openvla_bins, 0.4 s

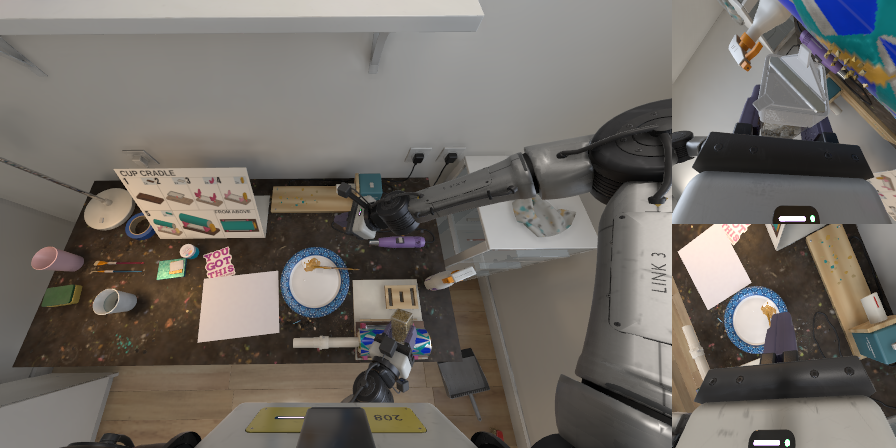R 16 -8 607, -69 9 72, 25 -90 35, 0. L 182 287 609, 57 -57 60, -76 -7 65, 45. Base. Head 0 69. Camera 864, 0 -36 -93

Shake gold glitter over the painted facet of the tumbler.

128 128 128 128 128 128 0 130 128 127 132 126 129 94 128 128 128 128 128
